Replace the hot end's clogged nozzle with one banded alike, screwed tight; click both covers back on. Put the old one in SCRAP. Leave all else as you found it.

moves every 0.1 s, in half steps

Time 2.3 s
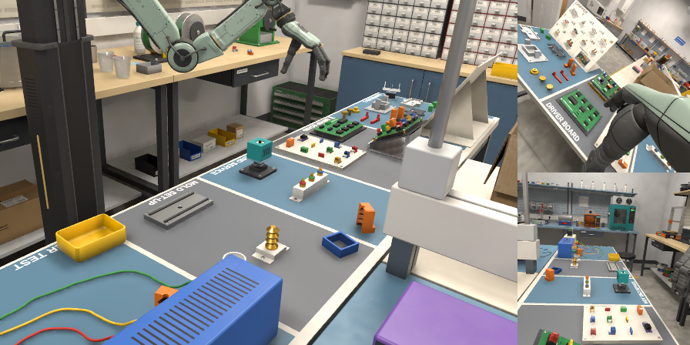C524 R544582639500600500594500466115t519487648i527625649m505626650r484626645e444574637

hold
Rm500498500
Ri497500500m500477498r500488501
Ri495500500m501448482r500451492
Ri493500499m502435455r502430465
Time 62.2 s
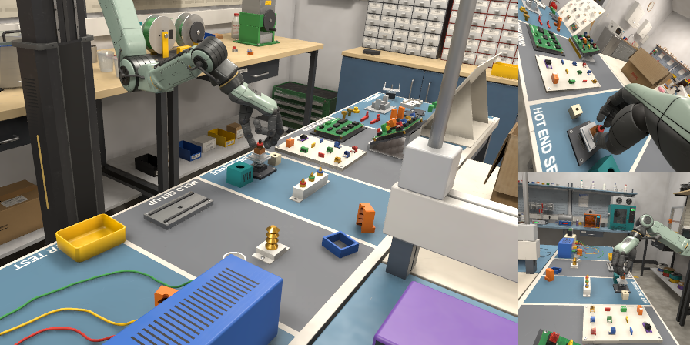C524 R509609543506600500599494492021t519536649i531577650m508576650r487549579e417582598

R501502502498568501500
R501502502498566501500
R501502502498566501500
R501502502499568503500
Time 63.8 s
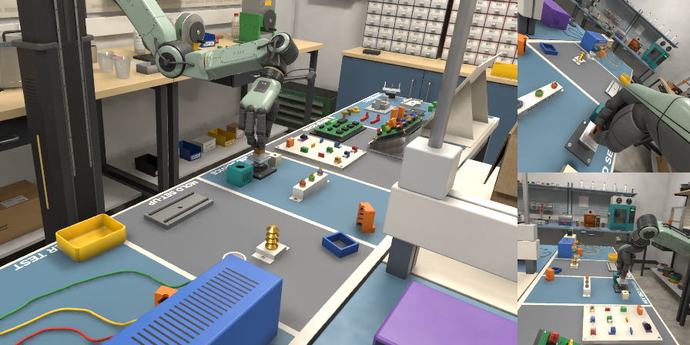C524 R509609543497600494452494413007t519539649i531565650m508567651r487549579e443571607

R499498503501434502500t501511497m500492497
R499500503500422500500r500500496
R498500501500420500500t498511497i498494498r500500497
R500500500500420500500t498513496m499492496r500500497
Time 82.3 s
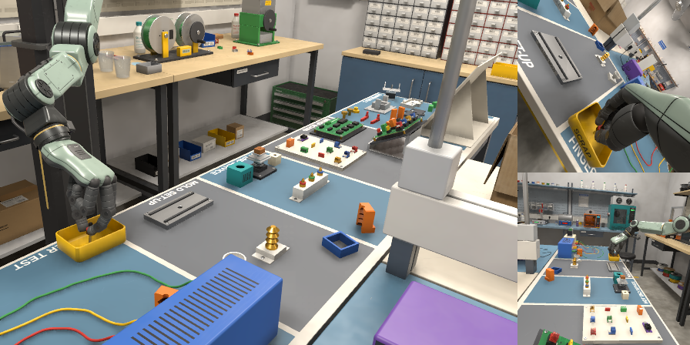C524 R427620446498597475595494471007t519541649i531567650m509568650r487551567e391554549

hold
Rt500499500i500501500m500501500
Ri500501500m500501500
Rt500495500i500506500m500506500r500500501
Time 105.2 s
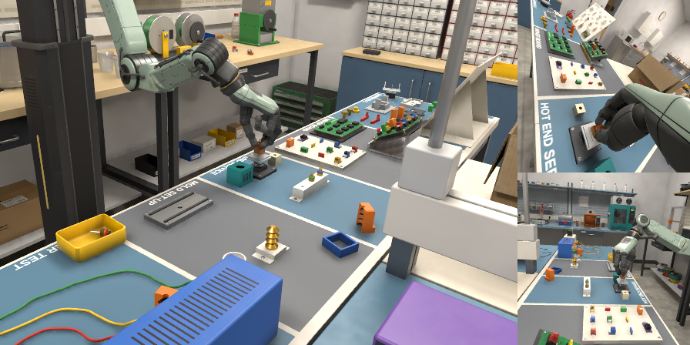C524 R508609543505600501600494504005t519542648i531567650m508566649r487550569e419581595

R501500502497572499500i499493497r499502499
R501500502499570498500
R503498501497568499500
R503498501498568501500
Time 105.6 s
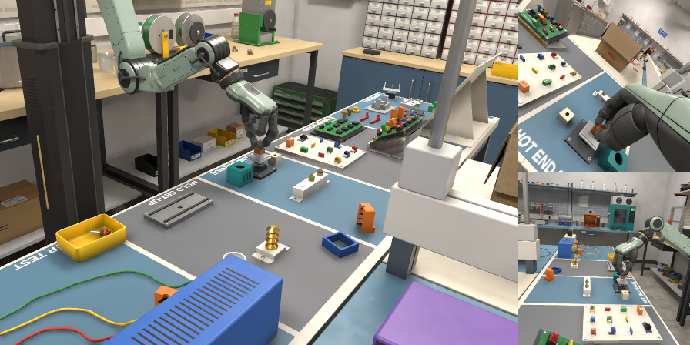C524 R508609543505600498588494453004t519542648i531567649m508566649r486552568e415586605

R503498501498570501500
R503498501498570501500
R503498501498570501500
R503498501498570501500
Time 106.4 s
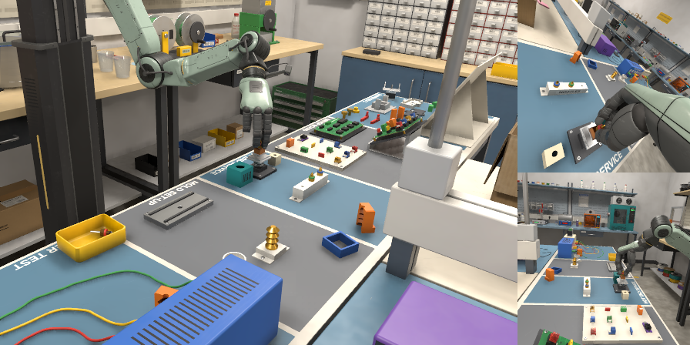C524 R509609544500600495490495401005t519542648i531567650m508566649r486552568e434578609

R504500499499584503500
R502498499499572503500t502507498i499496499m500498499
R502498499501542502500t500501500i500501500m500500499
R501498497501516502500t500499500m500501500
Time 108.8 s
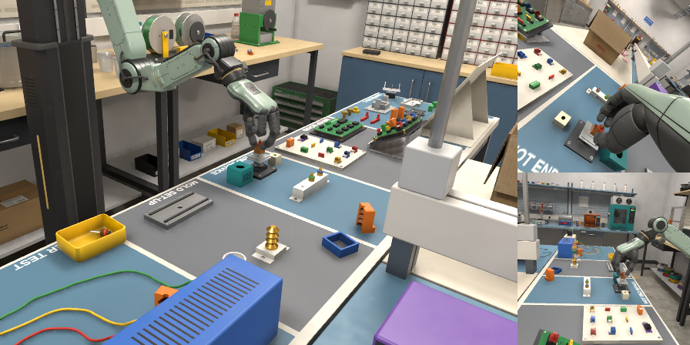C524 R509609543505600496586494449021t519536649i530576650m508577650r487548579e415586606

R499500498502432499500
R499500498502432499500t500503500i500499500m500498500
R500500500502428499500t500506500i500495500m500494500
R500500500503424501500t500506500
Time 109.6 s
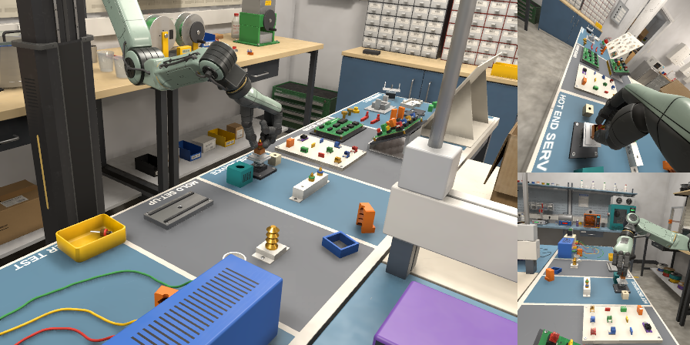C524 R509609543505600503583494555009t520540650i531569650m508567651r487548579e427571583

R502498499501432502500t500505499i500499500m500499499
R500498500500438500500t500511497i499497498m500497498r500500499
R498498501500448500500t501516496i499495498m500494498r500500496
Rt501517495i499493497m500493497
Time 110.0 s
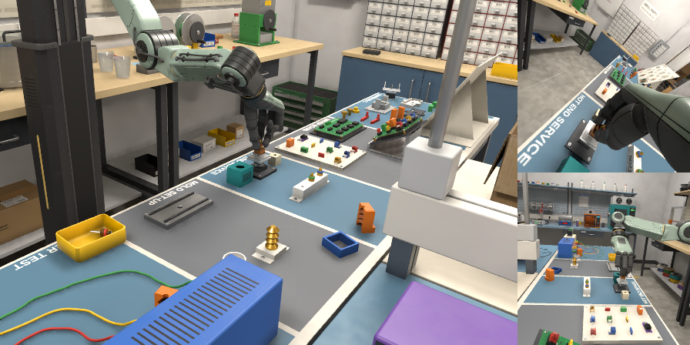C524 R509609543503600505549494587006t520542649i531568650m508567650r487548578e437558573

R501498502501506502500t501516495r500500496
R499498503500536500500r500500497
R499498503500556500500r500500497
R499498503500564500500t501514495i498495498r500501497
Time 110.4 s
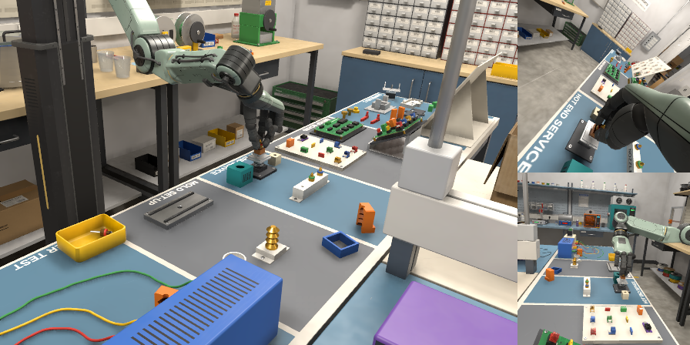C524 R509609543504600504566494575005t519543649i531567650m508567650r487548573e433564577

R499500503500570500500t502515495i498494498r500501497
R499500503499576498500r500501497
R499498503499580498500r500501497
R501498504499578498500
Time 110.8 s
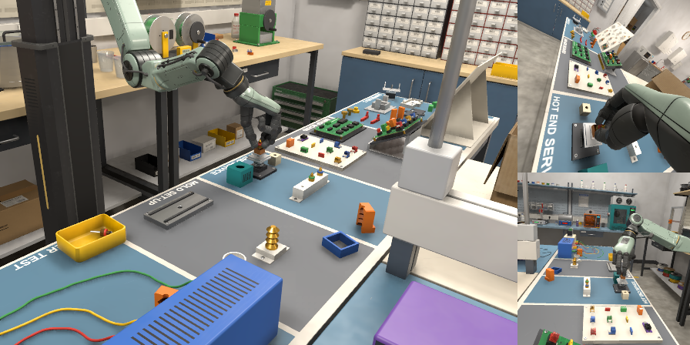C524 R508609543505600502596495529005t520543649i531568650m508567650r487550570e422577589

R501498504499576498500
R501498502499576498500r500502498
R503498501500572500500
R503498501500570500500
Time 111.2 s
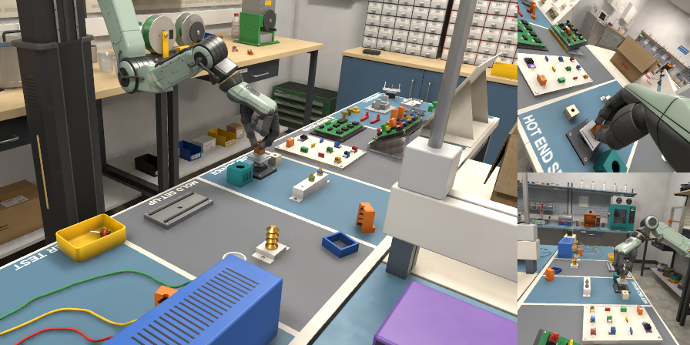C524 R508609543505600499596495473005t520543649i531568650m508567650r486552567e416584601

R503498501499570498500
R503498501497570499500
R503498501497570499500
R503498501498570501500
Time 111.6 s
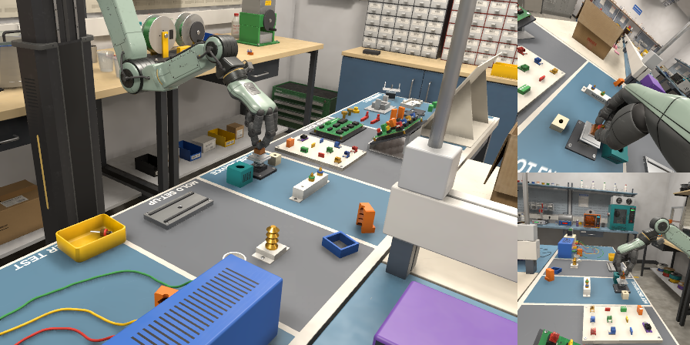C524 R508609543504600496570494429005t520543649i531568650m508567650r486552567e416586609

R503498501498570501500
R502498499498572501500
R502498499500574500500
R502498499498578501500
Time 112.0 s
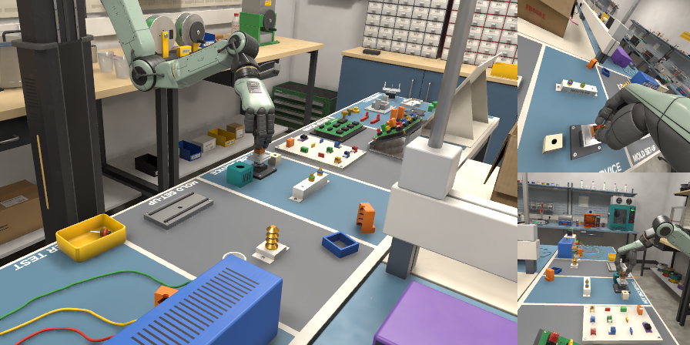C524 R509609544501600495523495403005t520543649i531568650m508567650r486552567e424583610

R504498499498580501500
R504498499498582501500
R501498497500584500500t502514496i499494498m499494498
R501498497500564500500t501506498i499497499m500497499
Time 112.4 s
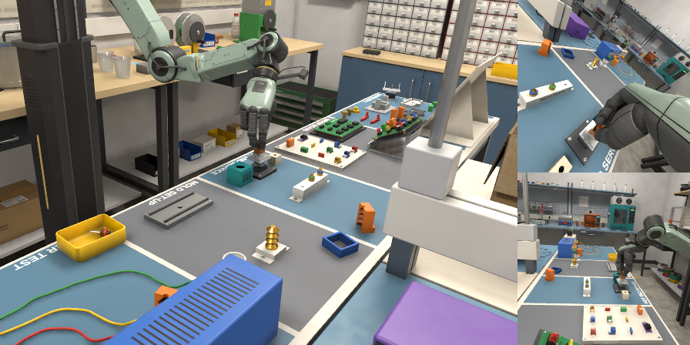C524 R509610544498600495462495408005t520543649i531568650m508567650r486552567e440574608

R501498497499532503500t500499500i500501500m500501500
R499498498499512503500
R499498498500504500500i500501500m500501500
Rt501500500i500501500m500501500
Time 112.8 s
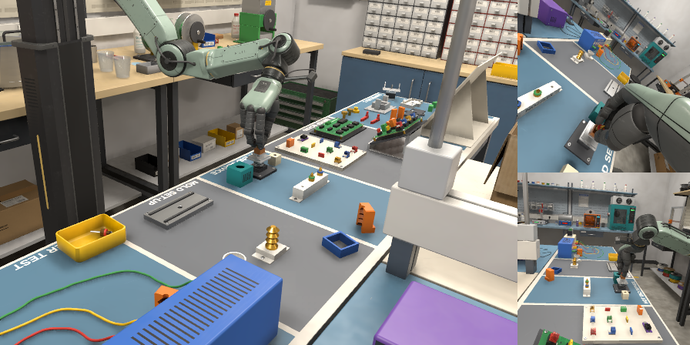C524 R509609543497600495449494414009t519540649i531569650m508568650r486552567e444570606

Rt500499500i500502500m500502500
R500500500t500495500i500506500m500507500r500499502
Rt500494499i500506500m500508500r500498506
Rt500496499i500505500m500506500
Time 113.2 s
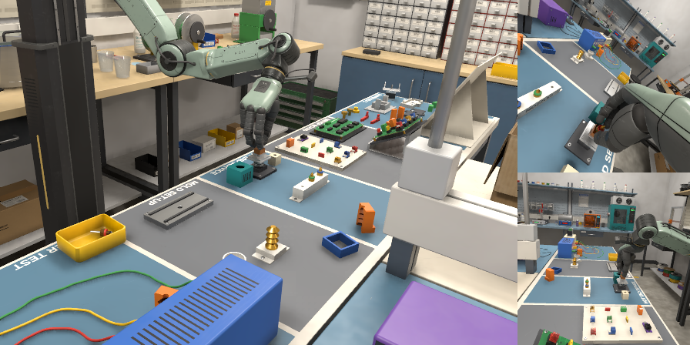C524 R509609543497600495449494414018t519536649i531574650m508574650r487551569e444570606

Rt500499500r500499506
R500500500500476500500t500501500r500499506
R500500500500442500500r500499506
R496500501500424500500r500499504
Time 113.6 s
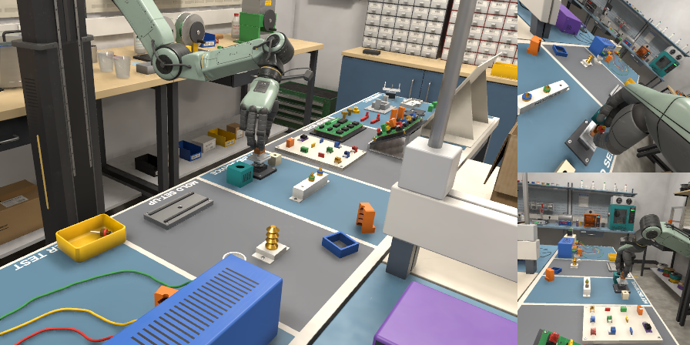C524 R509609543498600495468494406021t519535649i531576650m508576650r487549577e439575608

R496498501499420498500r500499502
R497500499499418498500
R499500498499420498500r500500501
R500500500499426498500
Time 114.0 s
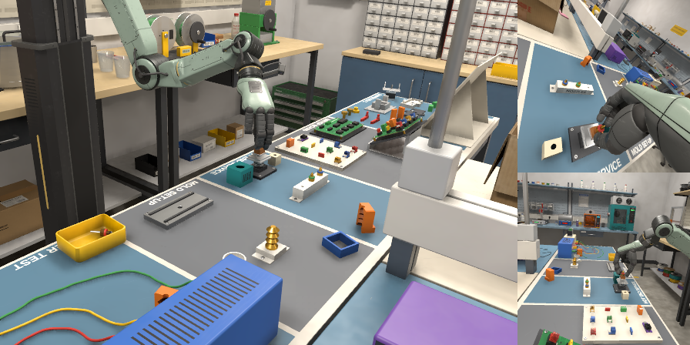C524 R509609543501600494528494404021t519536649i531576650m508576650r487548579e423584610

R498500501499430498500
R497500499499430498500
R499500498502430499500
R499500498502432499500
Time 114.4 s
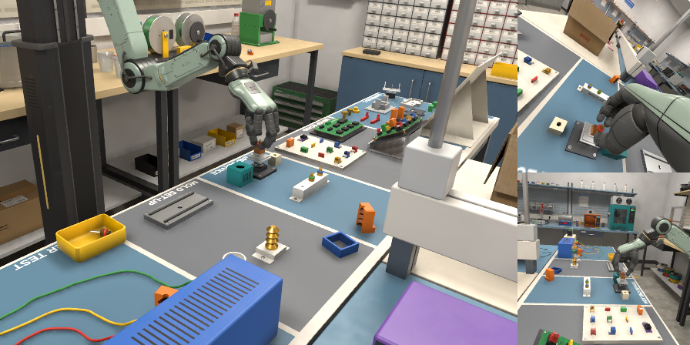C524 R509609543504600496573494432021t519536649i531576650m508576650r487549580e416586608

R499500498501434497500
R499500498502432499500
R499500498502432499500
R501500497502430499500t500503500i500498500m500497500
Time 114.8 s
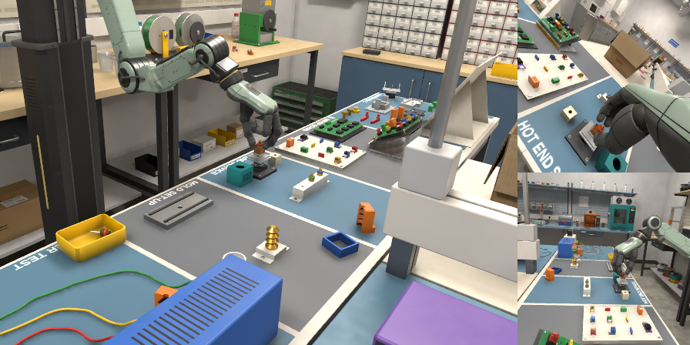C524 R509609543505600498597494476021t519536649i531576650m508576650r487549580e416584601

R502500499502426499500t500505500i500495500m500495500
R502498499502424499500m500495500
R499498498502422499500t500504500i500495500m500495500
R499498498502422499500t500499500i500495500m500495500
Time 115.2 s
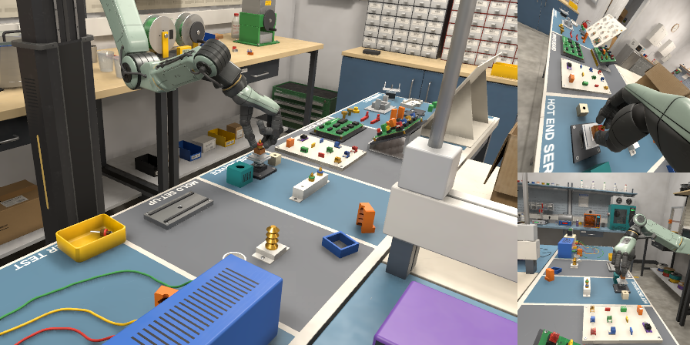C524 R509609543506600501594494533012t519540649i531571650m508571650r487549580e422577589

R501498497502422499500i500495500m500495500
R501498497501428502500i500495500m500497500
R500498500501434502500t500501500i500498500
R500500500501438502500t501506499i499497499m500497499r500500499
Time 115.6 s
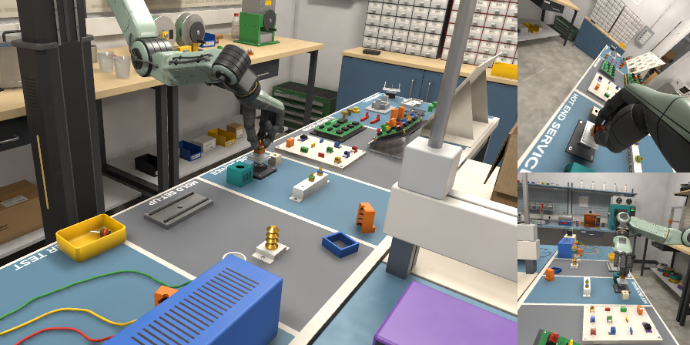C524 R509609543504600504563494577009t519538649i531567651m508567650r487549580e433563576

R500498500500456500500t501511497i498495497m499495497r500500496
R500498500500484500500t501514496i498493497m499494497
R498498501500516500500t500511497i499494498m500496498r500500496
R498498501500544500500t500508498i499495499m500498499r500500497
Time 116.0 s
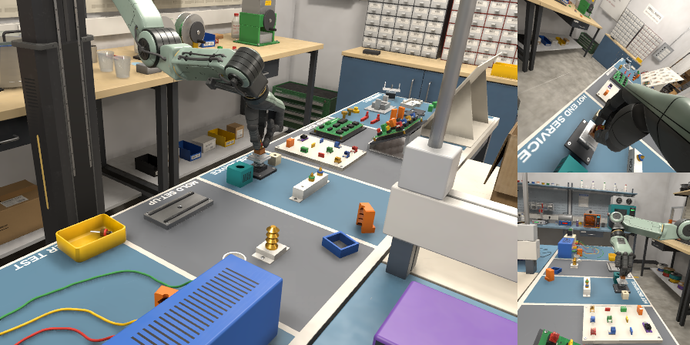C524 R509610543503600505551494586005t520542648i531567650m508565649r487549576e437559574

R498498501500558500500r500500497
R498498501500564500500t501509498i499495498m500495498r500500497
R499500503500570500500t502511497i499494497m500494497r500501497
R499500503500576500500t502512496i499493497r500501497
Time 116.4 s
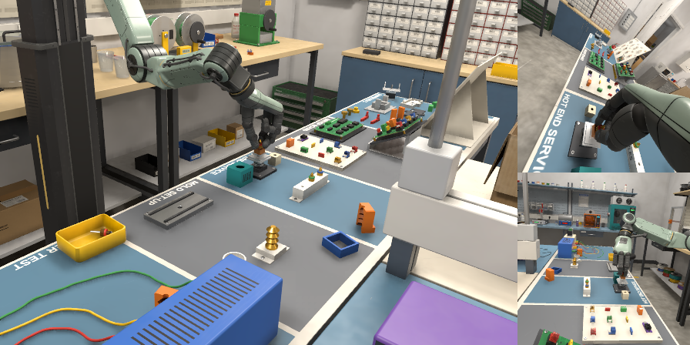C524 R509610543505600503586494552005t519542648i531567650m508566650r487549572e426572583

R499498503499578498500r500501497
R499498503499576498500i498494498r500501497
R501498502500576500500
R501498502500574500500
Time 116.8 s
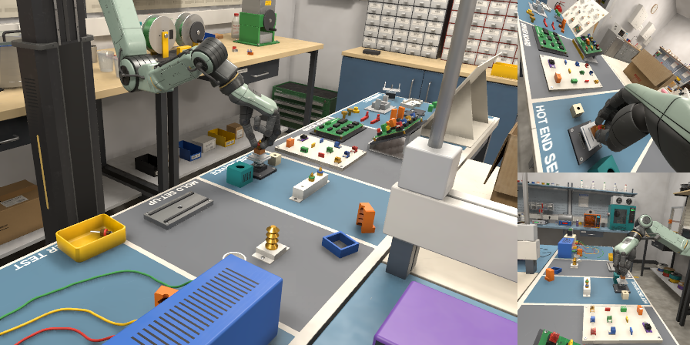C524 R509610543506600500599495488005t519542648i531567650m508566649r487551568e416583600

R501498502497570499500r500501499
R501498502498568501500
R501498502498566501500
R503498501498568501500
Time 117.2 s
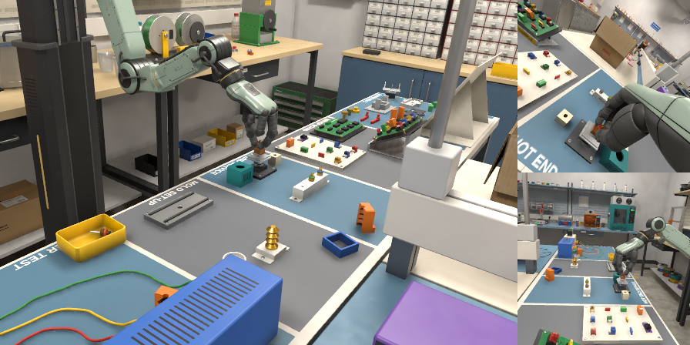C524 R509610543505600498584494446005t519542648i531567650m508566649r487551568e415586606

R503498501498568501500
R503498501498568501500
R503498501499570503500
R503498501499572503500
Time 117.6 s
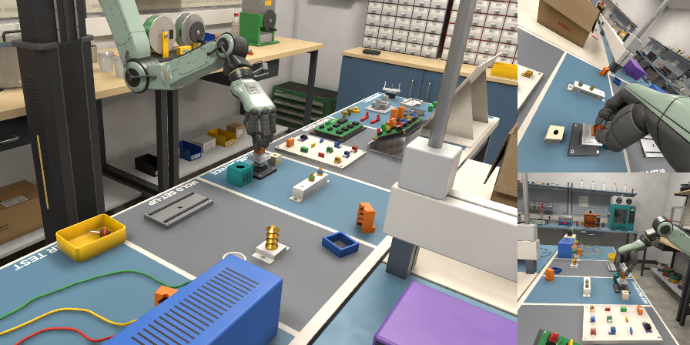C524 R509610543503600495545494411005t519542648i531567650m508566649r487551567e419585610

R502498499499574503500
R502498499501578502500
R502498499501580502500
R502498499499582503500
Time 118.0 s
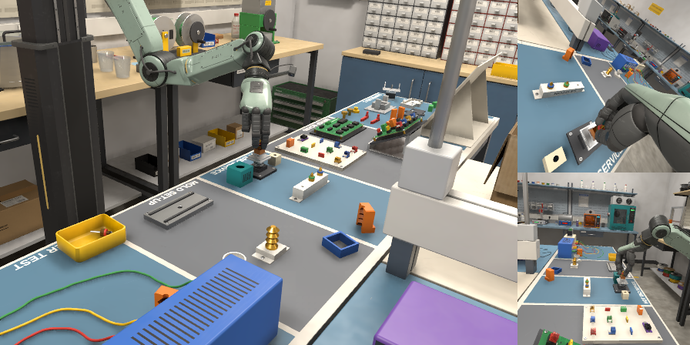C524 R509610543500600495488495401005t519542648i531567650m508566649r487551567e432579610

R502498499499580503500t502509497i499495498m500496498
R502498499499554503500t501503499i500499499m500499499
R502498499501524504500t500499500i500501500m500501500
hold
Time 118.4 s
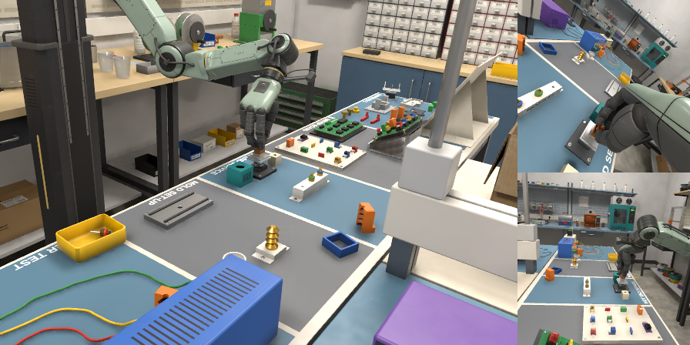C524 R509610543497600494449494414007t518540648i531567650m508567649r487551567e444571606

R500498500i500501500m500501500
R500498500500500500500t501500500i500501500m500501500
Rt501498500i500503500m500503500
Rt501494500i500508500m500508500r500499503
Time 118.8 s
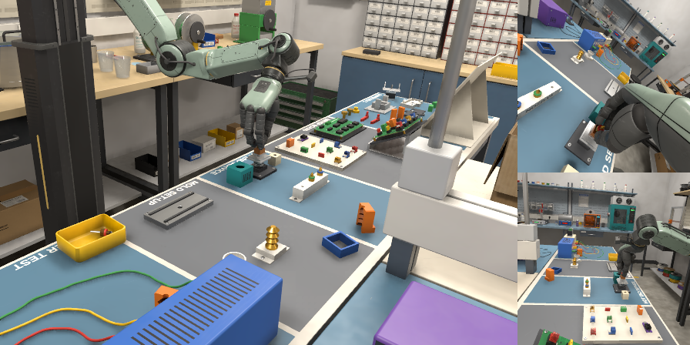C524 R509609543497600495449494414012t519538648i531570650m508569649r487551568e444571606

Rt501494500m500509500r500497507
Rt500497500m500506500r500497508
R500500500500494500500t500501500m500502500r500498508
R500500500500466500500r500500505
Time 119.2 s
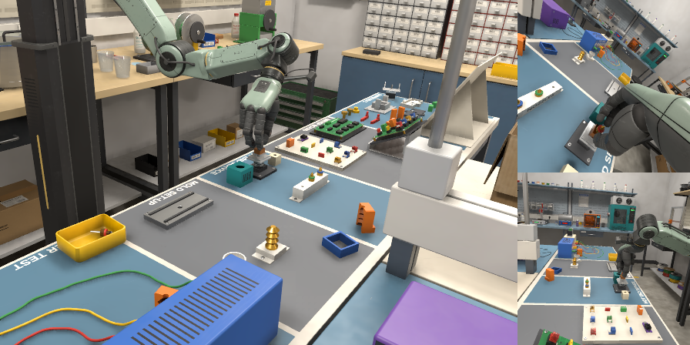C524 R509609543497600495453494412022t519535648i531576650m508577649r487548577e444571606

R498502501500436500500r500500503
R496500501500422500500r500500502
R496498501500418500500
R498500501500418500500
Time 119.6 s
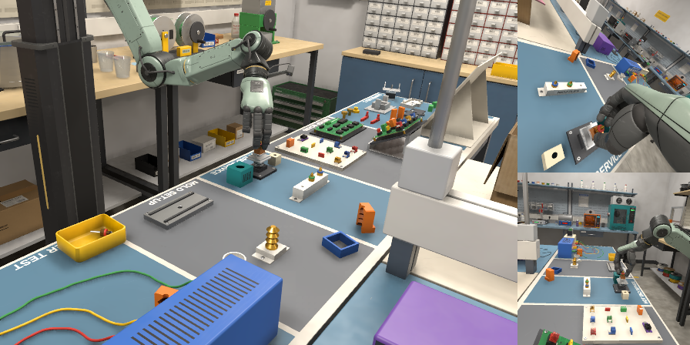C524 R509609543500600494510494401022t519536648i531576650m508577649r487548580e429581610

R499502498499424498500
R499502498499428498500
R498500501499430498500
R497498499501430497500
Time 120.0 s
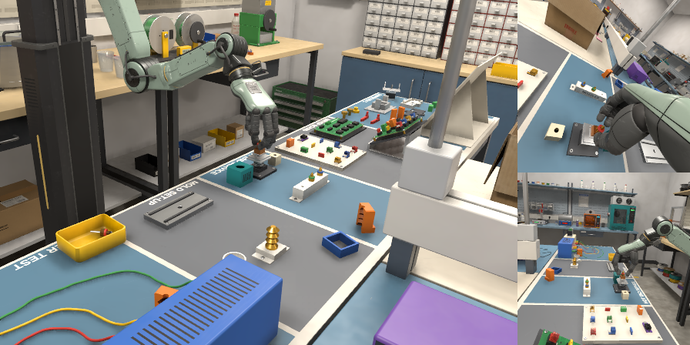C524 R509609544503600495561494421022t519536648i531576650m508577649r487548580e418586610

R497500499502432499500
R499502498502432499500
R499502498501432497500
R499500498501432497500
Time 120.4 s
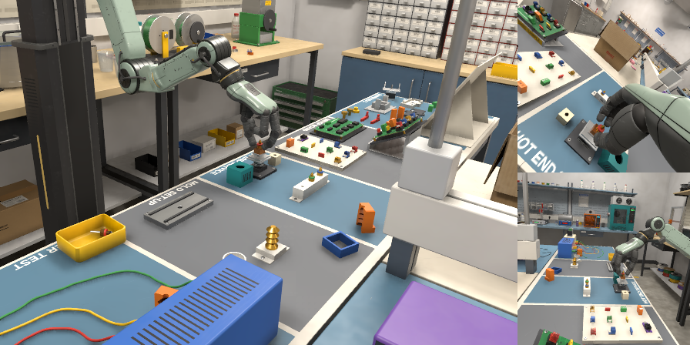C524 R509610543505600497592494462022t519536648i531576650m508577649r487548580e415585605

R499498498502432499500t500499500
R499500498502430499500t500503500i500497500m500497500
R501500497502426499500t500504500i500496500m500496500
R501500497500424500500i500496500m500496500
